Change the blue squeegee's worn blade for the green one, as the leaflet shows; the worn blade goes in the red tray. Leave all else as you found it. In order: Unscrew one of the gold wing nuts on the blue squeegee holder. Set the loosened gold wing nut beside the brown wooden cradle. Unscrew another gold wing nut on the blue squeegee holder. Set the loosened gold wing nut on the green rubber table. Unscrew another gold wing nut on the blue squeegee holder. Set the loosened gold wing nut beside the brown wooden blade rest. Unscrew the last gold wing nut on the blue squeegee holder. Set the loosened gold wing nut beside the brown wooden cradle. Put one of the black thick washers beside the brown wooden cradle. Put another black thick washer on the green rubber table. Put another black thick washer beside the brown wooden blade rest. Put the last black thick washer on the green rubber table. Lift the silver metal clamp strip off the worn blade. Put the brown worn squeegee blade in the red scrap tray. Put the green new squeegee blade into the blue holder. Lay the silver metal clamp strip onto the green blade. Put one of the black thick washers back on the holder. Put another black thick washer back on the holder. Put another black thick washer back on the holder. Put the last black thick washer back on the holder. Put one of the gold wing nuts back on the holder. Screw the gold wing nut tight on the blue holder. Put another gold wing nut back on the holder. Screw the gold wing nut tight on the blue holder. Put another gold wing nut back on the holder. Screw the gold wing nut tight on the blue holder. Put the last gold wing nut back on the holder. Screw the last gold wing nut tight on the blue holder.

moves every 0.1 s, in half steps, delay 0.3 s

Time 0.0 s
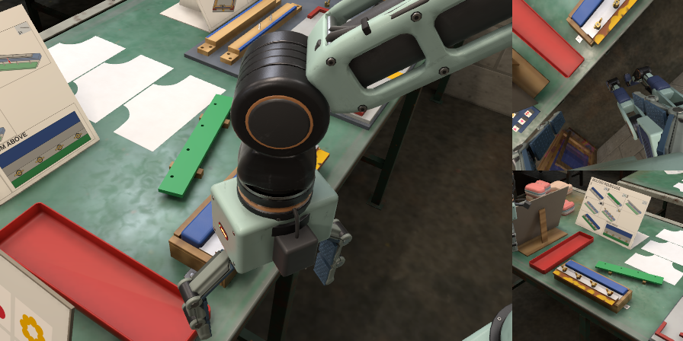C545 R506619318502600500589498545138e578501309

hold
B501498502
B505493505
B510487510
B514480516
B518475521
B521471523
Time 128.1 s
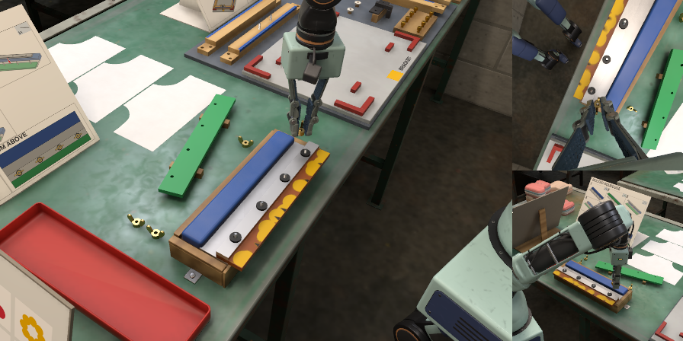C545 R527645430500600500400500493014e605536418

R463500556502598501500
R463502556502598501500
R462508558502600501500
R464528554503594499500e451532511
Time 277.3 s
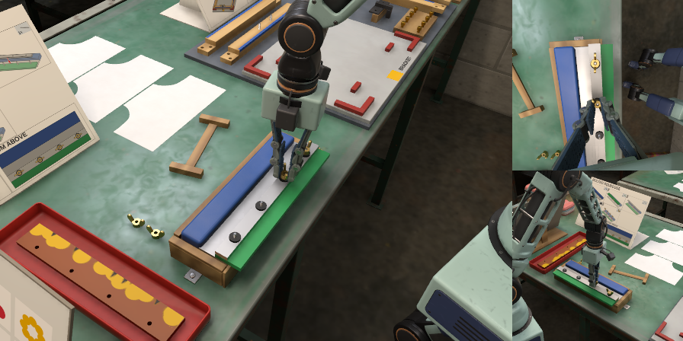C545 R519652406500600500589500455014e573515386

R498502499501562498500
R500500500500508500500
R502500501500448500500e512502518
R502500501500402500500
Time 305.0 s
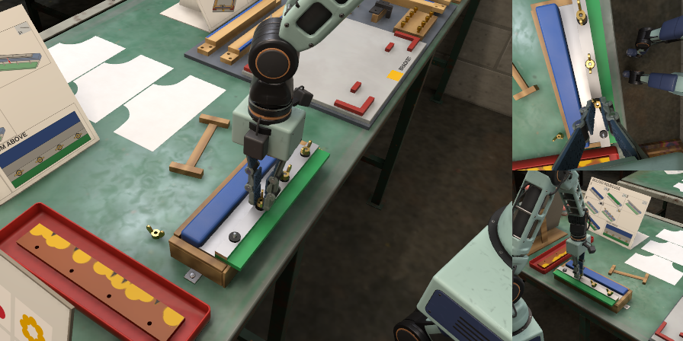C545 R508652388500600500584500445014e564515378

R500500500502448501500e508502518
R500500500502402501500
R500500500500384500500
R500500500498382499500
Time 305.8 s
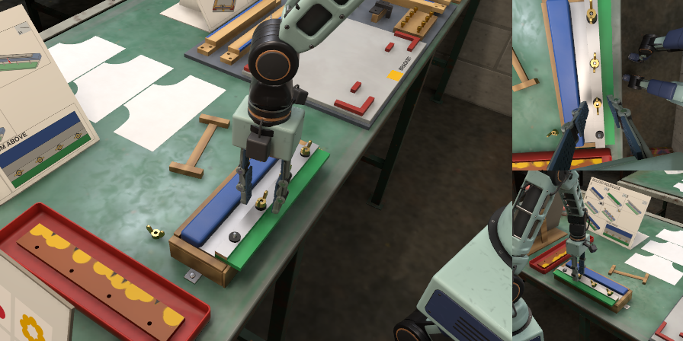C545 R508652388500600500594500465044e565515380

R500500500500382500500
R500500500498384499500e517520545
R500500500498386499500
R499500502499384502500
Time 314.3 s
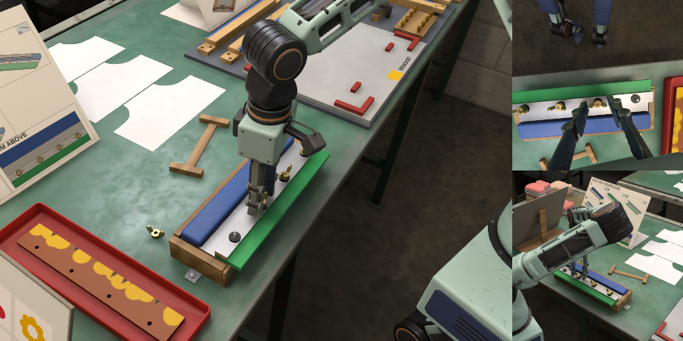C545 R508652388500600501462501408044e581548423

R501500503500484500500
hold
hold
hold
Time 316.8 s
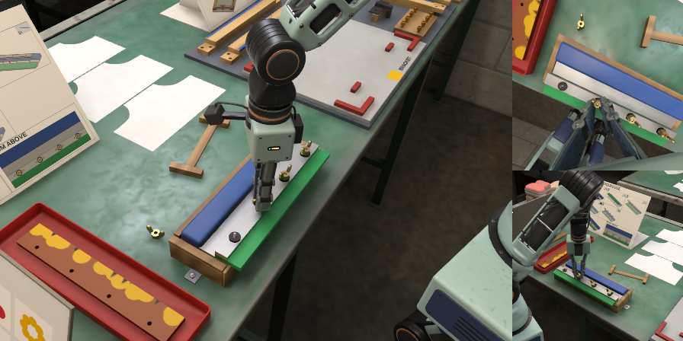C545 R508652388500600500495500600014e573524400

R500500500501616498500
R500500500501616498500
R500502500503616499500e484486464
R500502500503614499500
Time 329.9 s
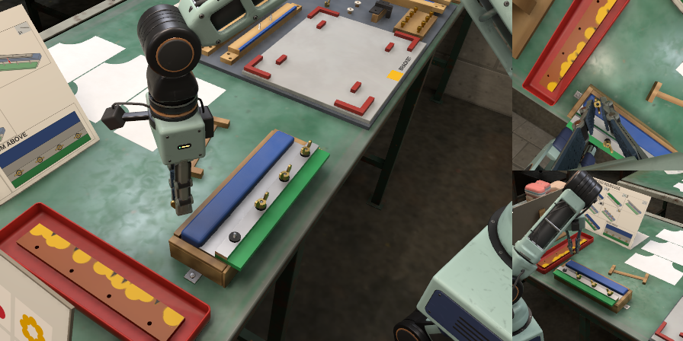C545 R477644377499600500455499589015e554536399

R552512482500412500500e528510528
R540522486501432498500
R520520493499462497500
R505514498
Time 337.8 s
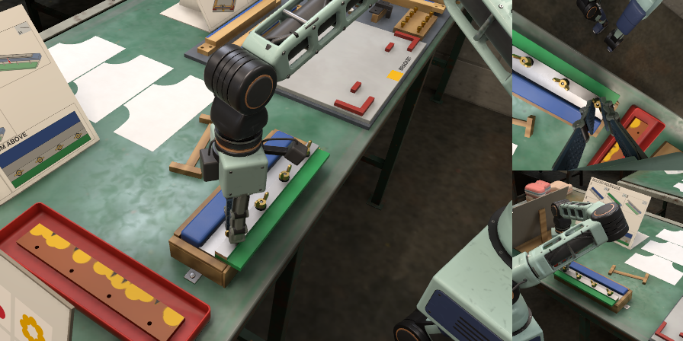C545 R497652370500600500515500401014e564555420

R499502502501614498500
R499502502500616500500e497466475
R499502502500616500500
R499502502501616498500
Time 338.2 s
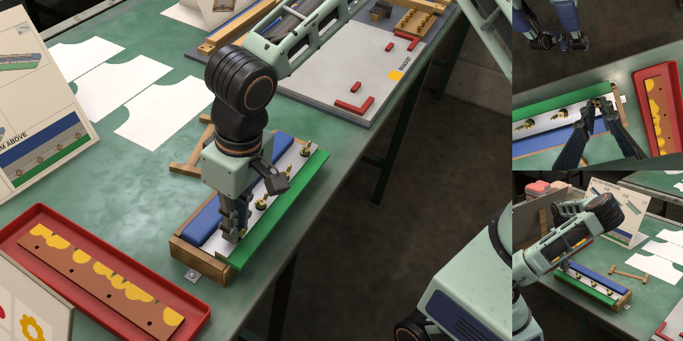C545 R497652370500600500435500424014e564547415

R500502500501614498500e493466467
R502502501503614499500
R502502501503614499500e493466463
R502502501501618498500
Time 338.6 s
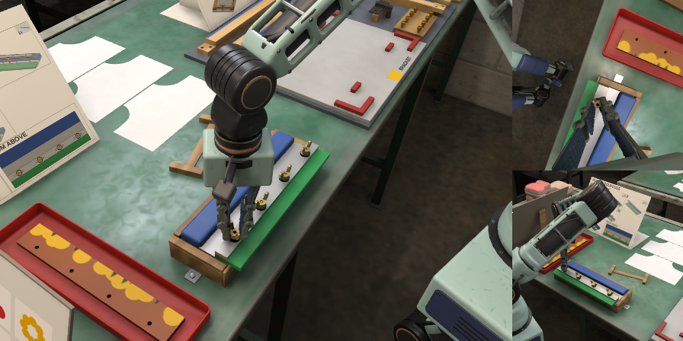C545 R497652370500600499400500503014e563539409

R502502501501616498500
R502502501501616498500e490470460
R502502501501614498500
R502502501501616498500
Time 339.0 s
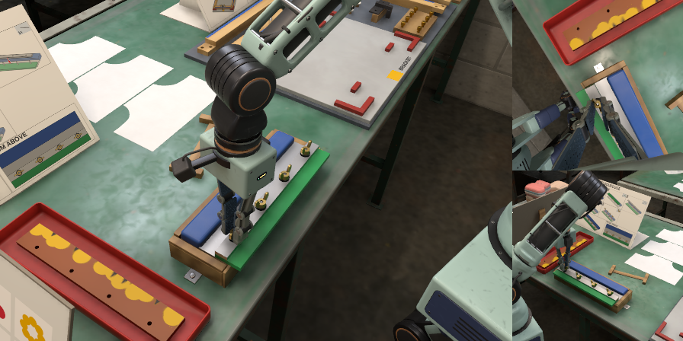C545 R497652370499600500438500578014e562532401

R502502501501614498500e491476458
R502502501501614498500
R502502501501616498500
R503502499501614498500e490484460
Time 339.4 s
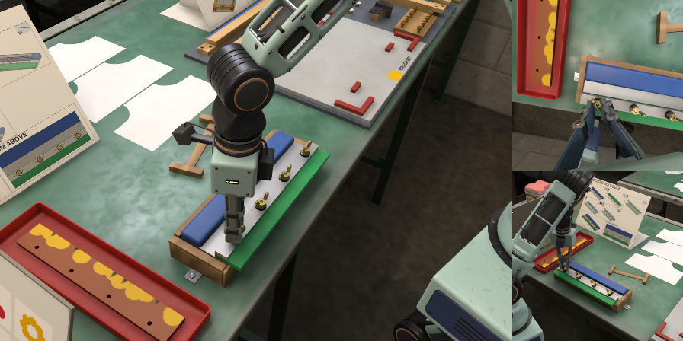C545 R497652370500600500522500598014e561525392

R501502498501616498500
R501502498501616498500
R501502498501616498500e489488461
R501502498501612498500
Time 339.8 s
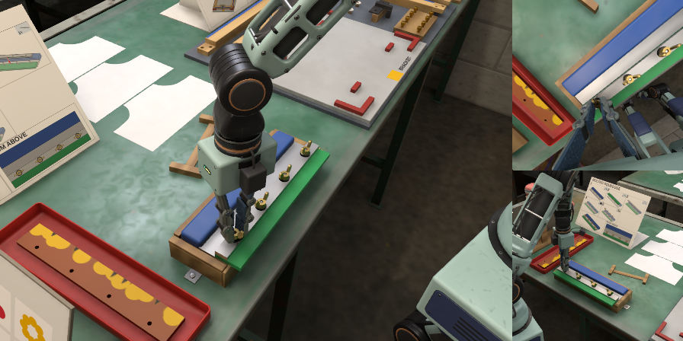C545 R497652370500600500589501546014e559520383

R501502498501614498500
R501502498501608498530
R500502500501560498500e495498485
R500502500501508498500
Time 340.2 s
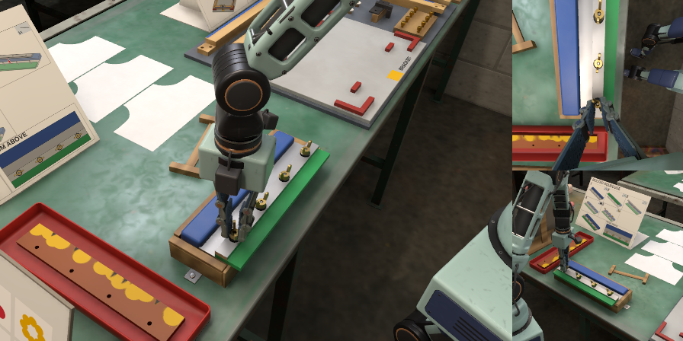C545 R497652370499600500593500462014e557518374

R499500502502448501500
R498500499500402500500
R500500500500386500500e508510540
R500500500500382500500
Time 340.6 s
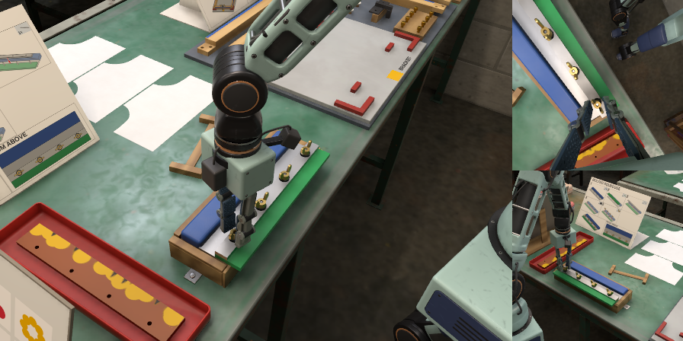C545 R497652370500600500565500424033e556517370

R500500500500386500500
R500500500498384499500
R500500500498382499500e509518549
R500500500499382502500
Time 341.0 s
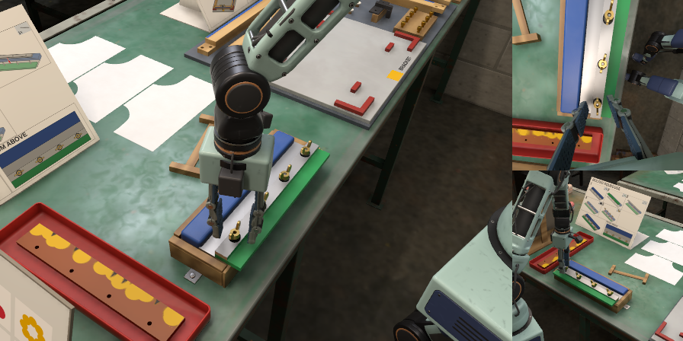C545 R497652370500600501600500494044e558519377

R500502500499382502500
R500500500500386500500e508526546
R499500502500386500500
R499500502498384499500
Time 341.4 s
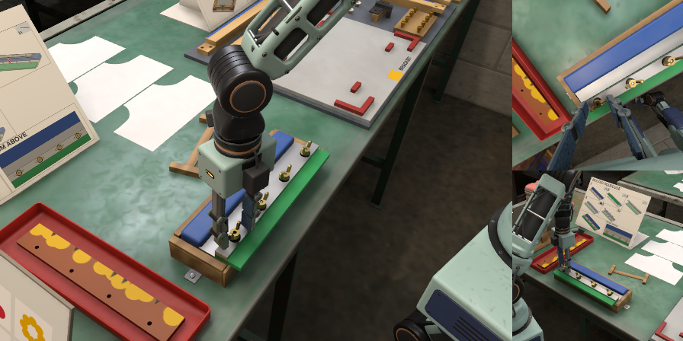C545 R497652370500600500567500574044e559522386

R500500500500384500500
R500500500500384500500e507534542
R501502498500384500500
R500502500500384500500
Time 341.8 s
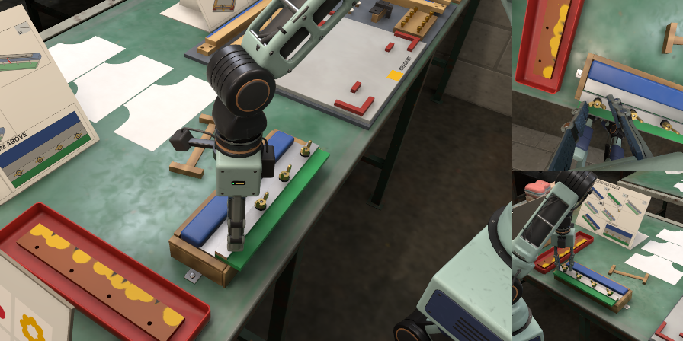C545 R497652370500600500484500599044e561528396

R500500500500382500500e505538541
R500500500500382500500
R500500500500386500500
R501500498500386500500e505540532
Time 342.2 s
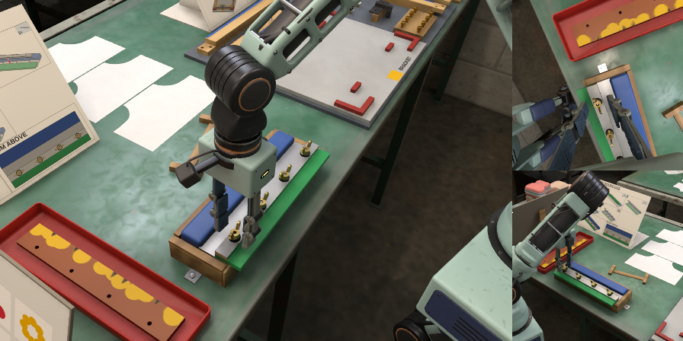C545 R497652370500600500414500551044e563535405

R500500500500384500500
R499502502500384500500
R498500499500382500500e503538525
R500500500500384500500
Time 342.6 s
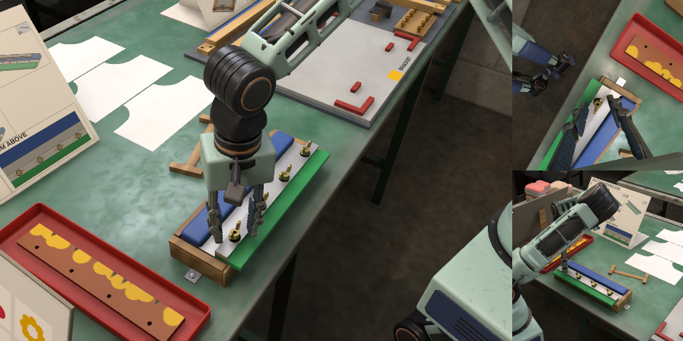C545 R497652370500600500407500464044e564543413

R502502501498384499500
R500500500500386500460e502534518
R500500500500396500460
R500502500500416500460
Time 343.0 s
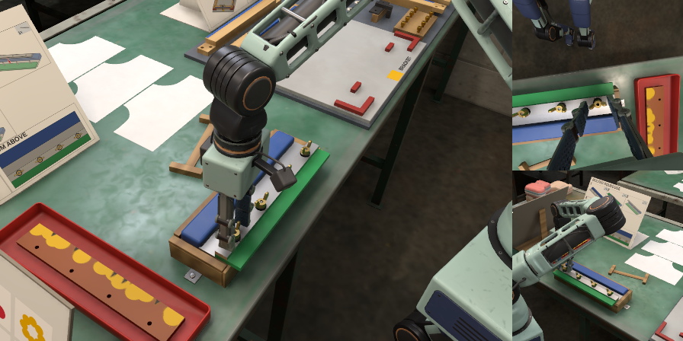C545 R497652370500600500468500405044e564551418

R500500500500450500466
hold
hold
hold
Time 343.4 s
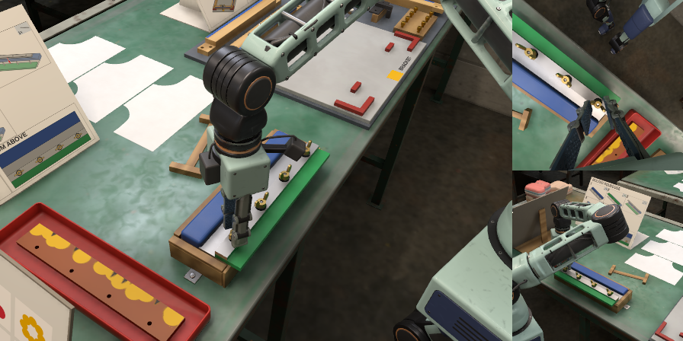C545 R497652370500600500543500410022e564557421

hold
hold
R500500500500548500500e501492498
R500500500500598500500
R500500500500614500500e500470485
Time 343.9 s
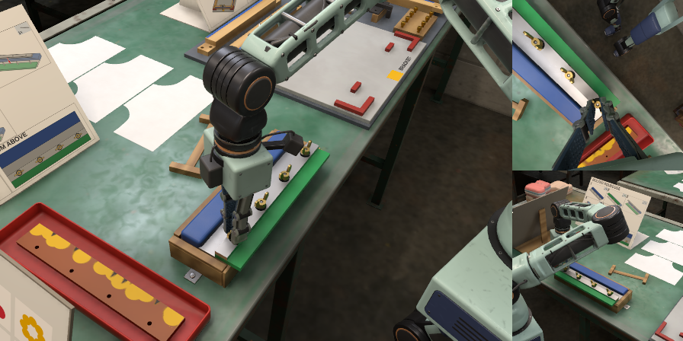C545 R497652370500600500550500413014e564558421

R499500502500616500500
R499500502500614500500e498468482
R499500502501614498500
R499500502501616498500e496464477
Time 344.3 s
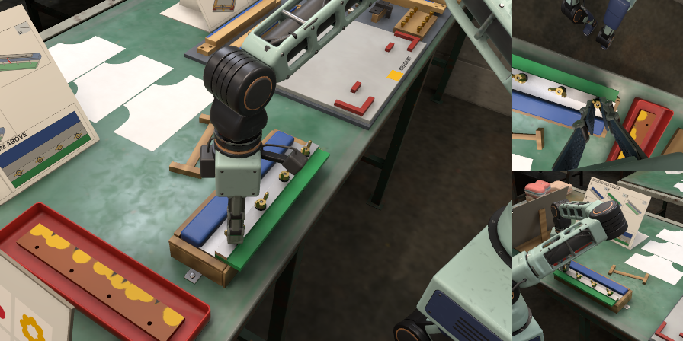C545 R497652370500600500493500400014e564554419

R499500502503614499500
R499500502503614499500e496464473
R499500502503618499500
R501500503503618499500
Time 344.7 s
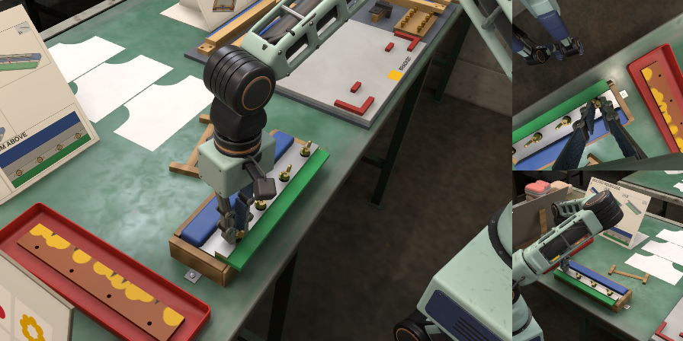C545 R497652370500600499419500441014e564546415

R501500503501614498500e493466467
R501500503501616498500
R502500501501614498500e493466463
R502500501501616498500
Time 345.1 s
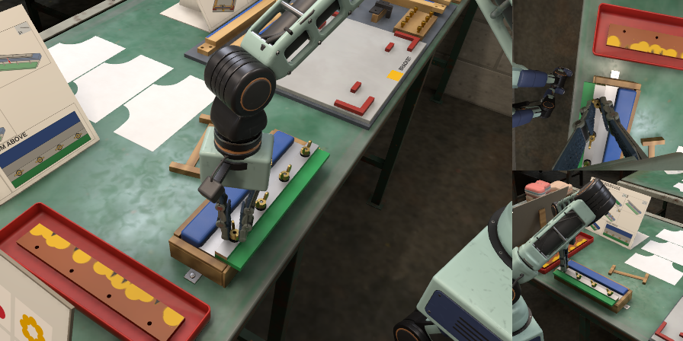C545 R497652370500600500403500524014e563538408

R502500501501614498500
R502500501501616498500e491472458
R502500501501616498500
R502500501501614498500
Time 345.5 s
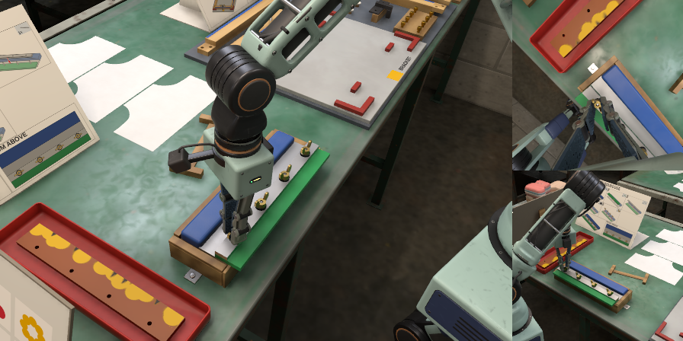C545 R497652370499600500456500590014e562530400

R502502501501616498500e488478459
R503502499501616498500
R503502499501616498500
R501502498501616498500e490486460
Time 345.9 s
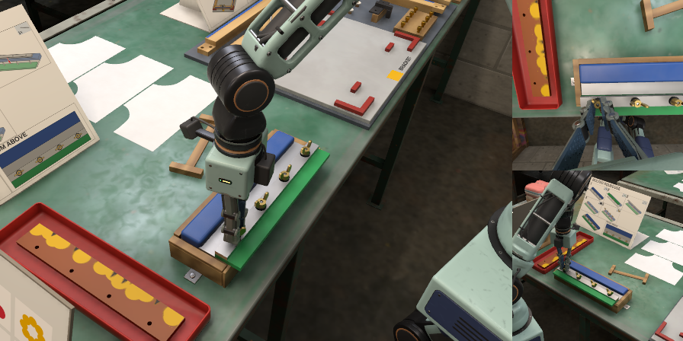C545 R497652370499600500541501591014e560524390

R501502498501618498500
R501502498501616498500
R501502498501614498500
R501502498501614498500e492492467
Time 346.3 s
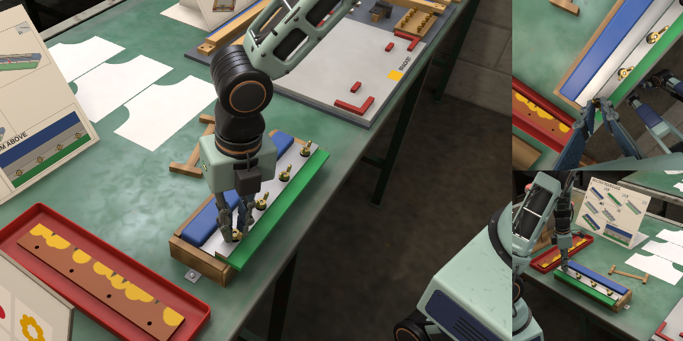C545 R497652370499600500596501526014e559520381

R501502498501606498530
R500502500500560500500
R500502500500506500500
R500500500500448500500
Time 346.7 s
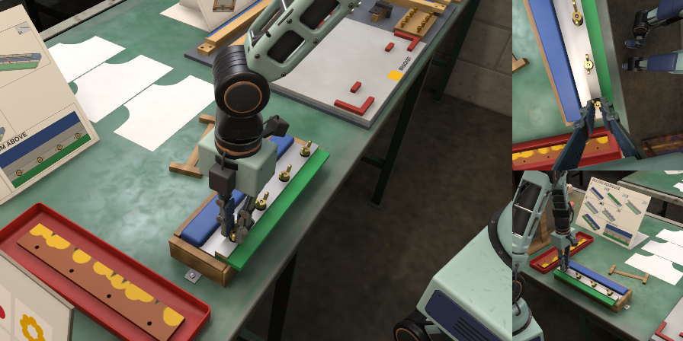C545 R497652370500600500582500442014e557517373

R498498499500404500500
R500498500500386500500e508510540
R500500500500382500500
R499502502500382500500
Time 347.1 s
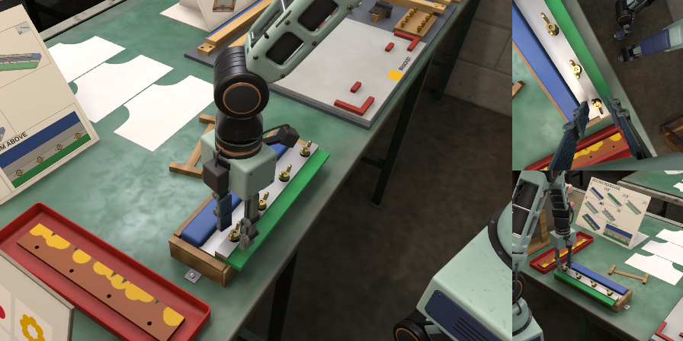C545 R497652370500600500575500434044e556517372

R500500500500382500500
R500500500500382500500e510518547
R500500500498382499500
R499500502498384499500
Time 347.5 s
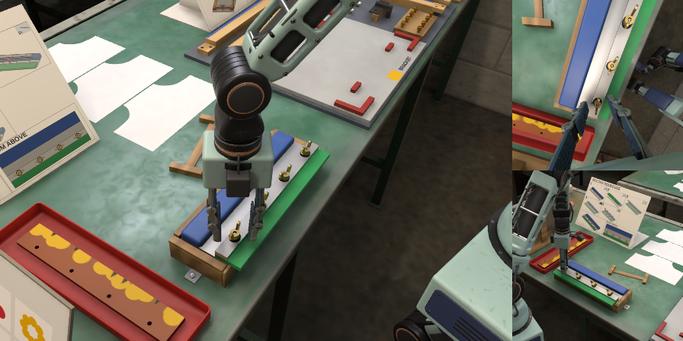C545 R497652370500600501599500516044e558520380

R500500500500384500500
R501500498500384500500e510528545
R500500500500384500500
R499500502500384500500
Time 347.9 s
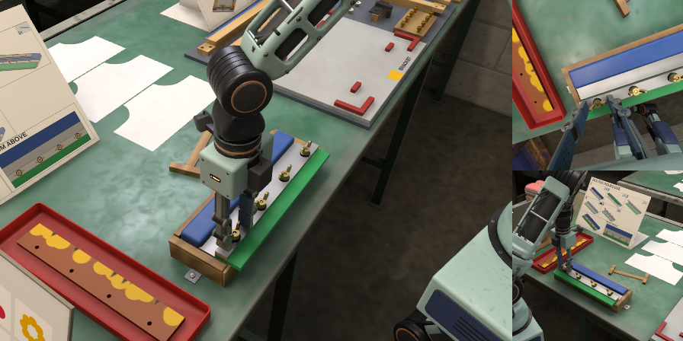C545 R497652370500600500549500587044e560524390

R500502500498384499500e506534545
R500502500498384499500
R499500502500382500500e507536542
R500500500499382502500
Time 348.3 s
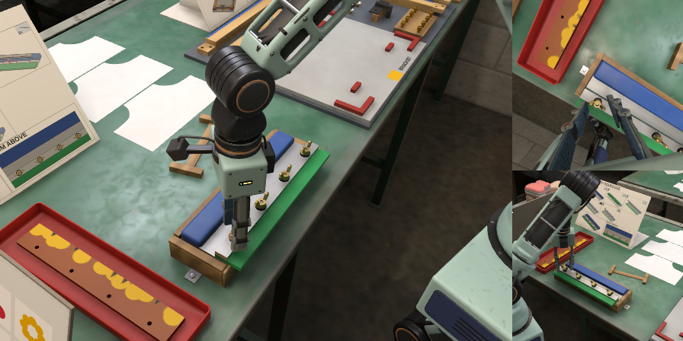C545 R497652370500600501464499593044e562530399

R501502498500382500500
R500500500500384500500e503538531
R500500500500384500500
R502500501500386500500e504538527
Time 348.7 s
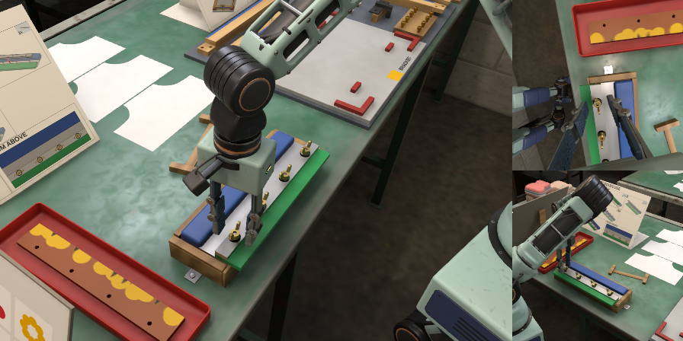C545 R497652370500600500405500530044e563538408

R501502498500386500500
R500502500500382500500
R500500500500382500500e504536523
R500500500500384500500
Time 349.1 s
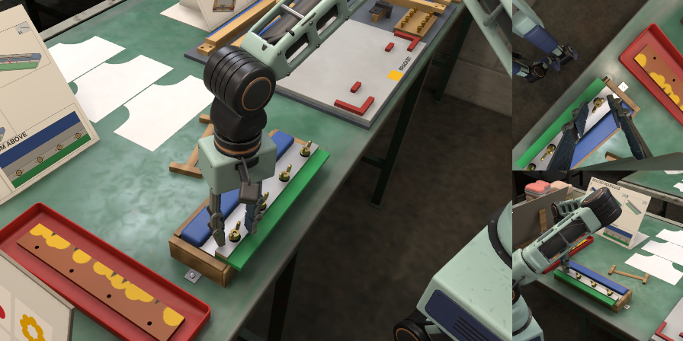C545 R497652370500600500416500445044e564546414

R500500500498386499460
R500500500500396500460e502530516
R500500500500414500460
R500500500500450500465
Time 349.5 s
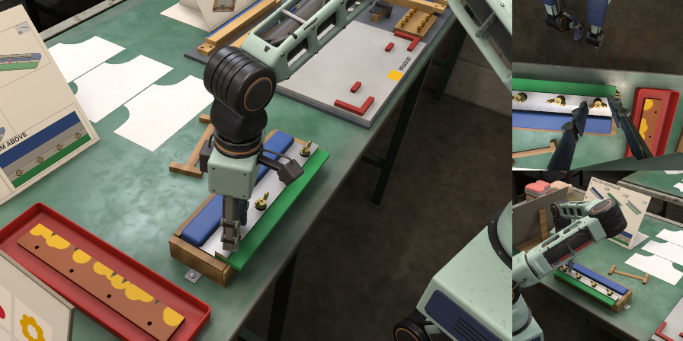C545 R497652370500600500490500401044e564554419

hold
R499500502500498500500
hold
hold
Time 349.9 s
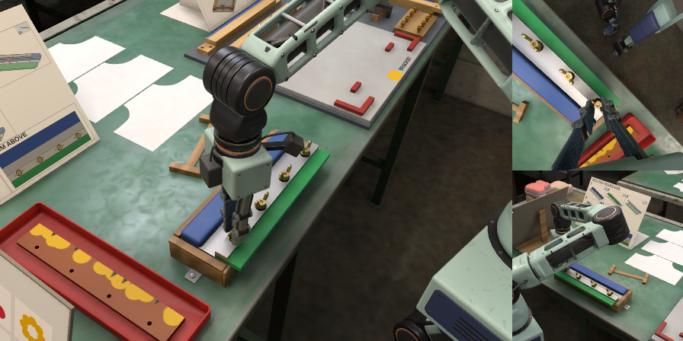C545 R497652370500600500547500412017e564558421

hold
R500500500500550500500
R500500500500598500500e502476490
R500500500500614500500
R499500502500616500500e500470485
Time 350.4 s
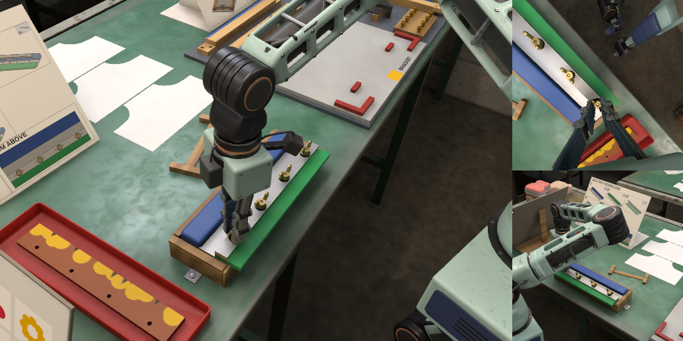C545 R497652370500600500550500413014e564559421

R499500502500616500500
R499500502500614500500e497466480
R499500502501614498500
R499500502501616498500e495464474
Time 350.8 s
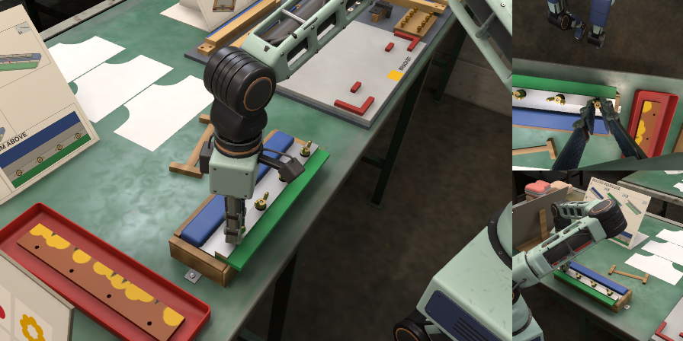C545 R497652370500600500472500404014e564552418

R499500502503616499500
R499500502503618499500e495464470
R501500503503616499500
R501500503501616498500
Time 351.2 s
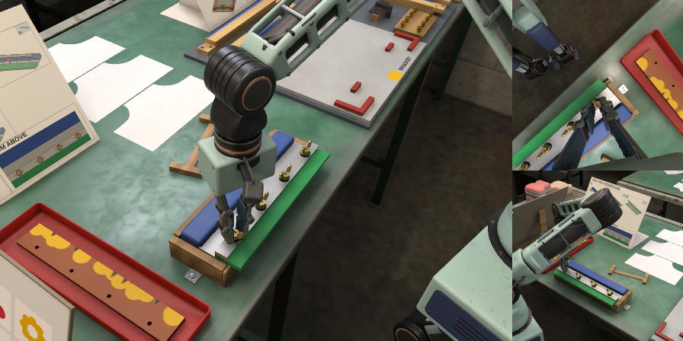C545 R497652370500600499414499449014e564545414

R501500503501616498500e492466465
R502500501501614498500
R502500501501616498500
R502500501501614498500e489470461
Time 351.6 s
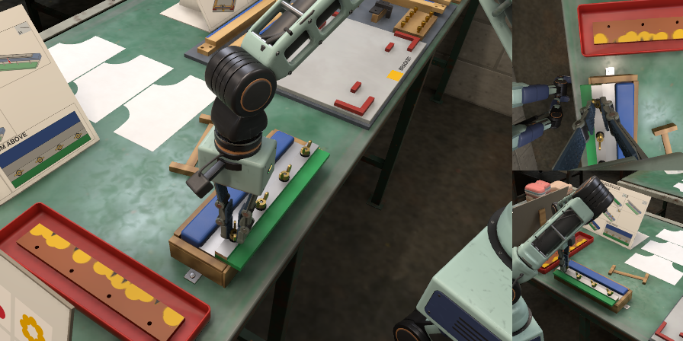C545 R497652370499600500411500545014e563536406

R502500501501612498500
R502500501501616498500
R502500501501616498500e491476458
R502500501501616498500
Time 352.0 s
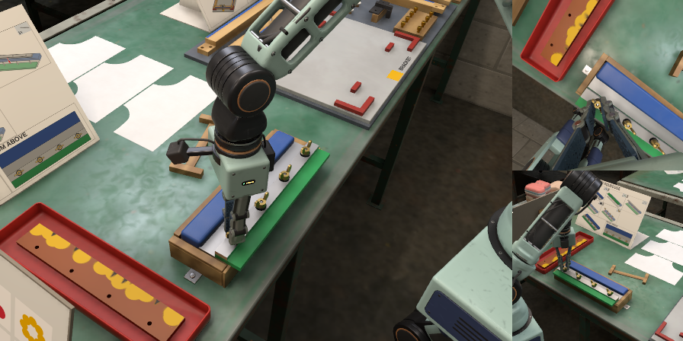C545 R497652370499600500477500597014e562529398

R503500499501614498500
R503502499501616498500
R501502498501616498500e489484461
R501502498501616498500
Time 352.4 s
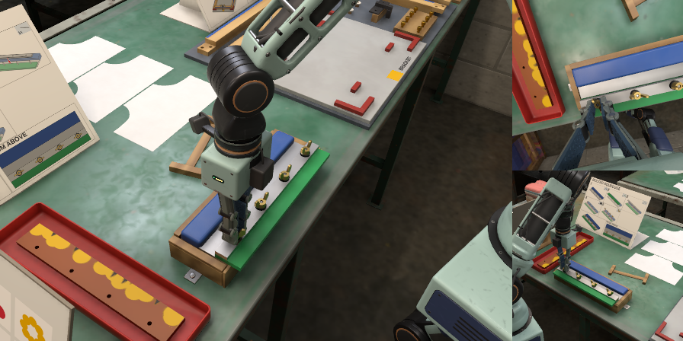C545 R497652370499600500551500586014e560523389

R501502498501614498500
R501502498501612498500
R501502498501616498500e492492465
R501502498501606498530
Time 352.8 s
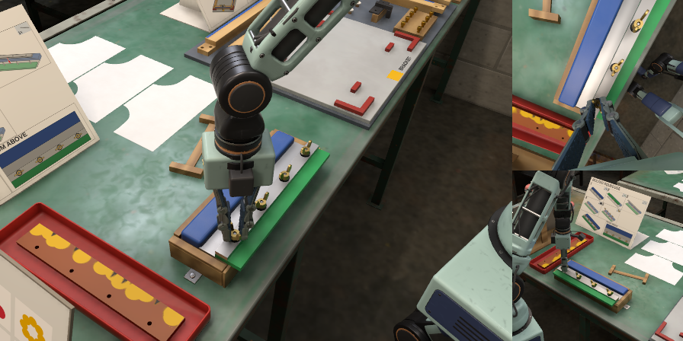C545 R497652370500600500600500504014e558519380

R498502499501562498500
R500500500500508500500
R499500502500448500500
R502500501500404500500
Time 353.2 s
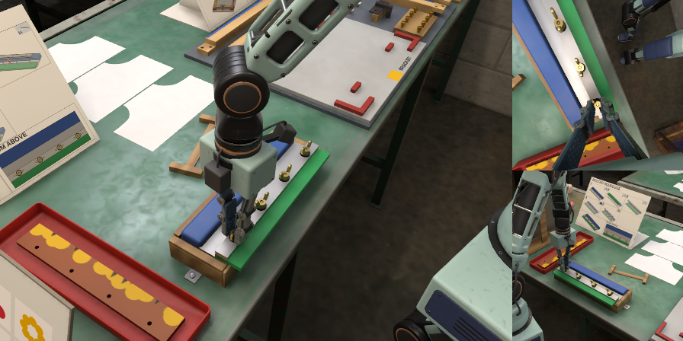C545 R497652370500600500576500435014e556517372

R500500500500386500500e508510540
R500500500500382500500
R499500502499386502500
R500500500499384502500e510516545
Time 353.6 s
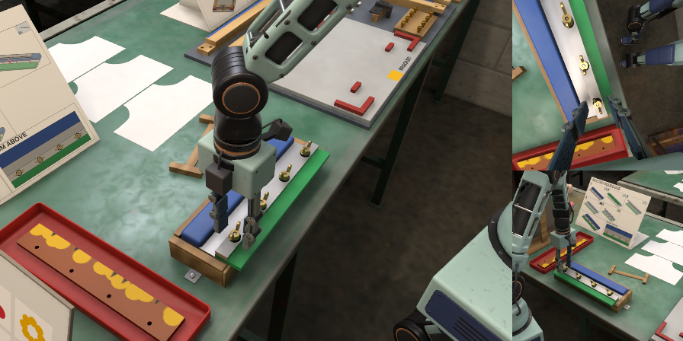C545 R497652370500600500587500451044e557518374

R500500500500384500500
R500500500500384500500
R498500499498384499500
R500500500498386499500e509528549
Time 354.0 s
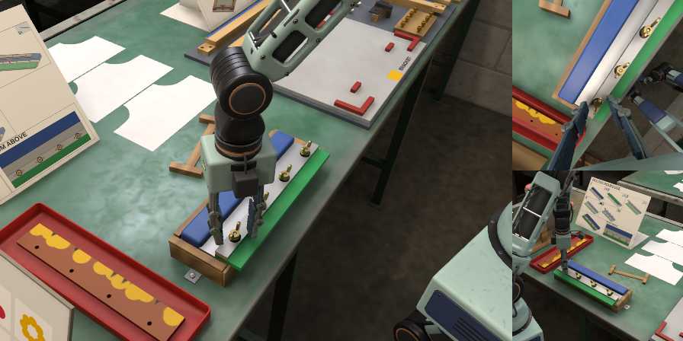C545 R497652370499600500592500538044e559521383

R500500500500384500500
R500500500500384500500e508530544
R500500500500382500500
R499502502500382500500
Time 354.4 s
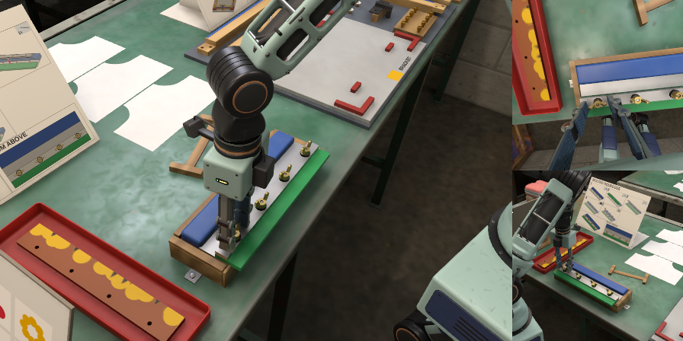C545 R497652370500600500529500596044e560526393

R500500500500384500500e507536542
R500500500500384500500
R500500500500384500500
R500500500500384500500e506538534
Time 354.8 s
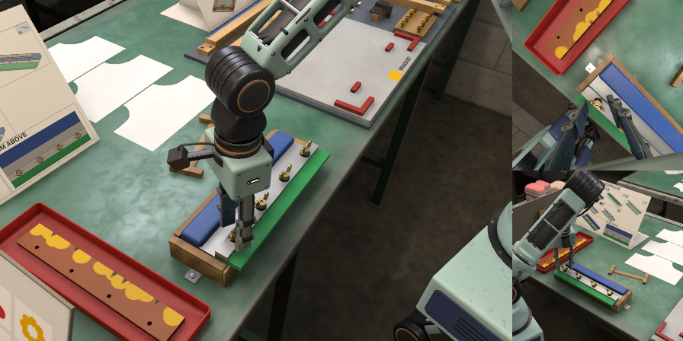C545 R497652370500600500444500583044e562532402

R500502500500384500500
R500502500500384500500
R500500500500386500500e502536527
R500500500498384499500
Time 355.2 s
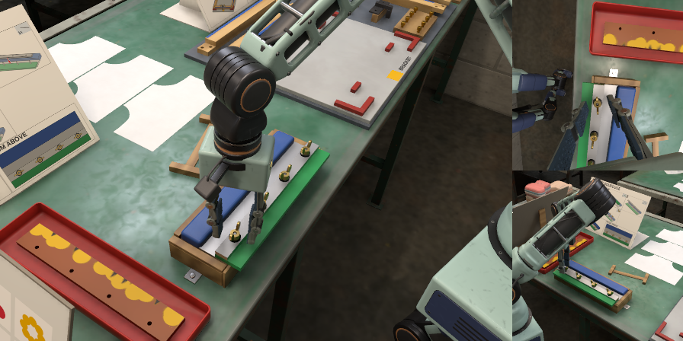C545 R497652370500600500400500508044e563540410

R500500500498382499500e503538525
R500500500499386502500
R501500498499384502500e502534518
R500500500500384500460
